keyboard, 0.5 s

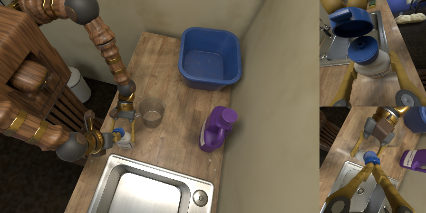R -145 632 170, 30 89 36, 95 -29 -6, 0. L -142 734 197, -12 58 -80, -99 -1 14, 80. Camera 872, 2 91 42, 100 -2 0

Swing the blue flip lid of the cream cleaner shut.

R> d4 f7 w35 L> x7
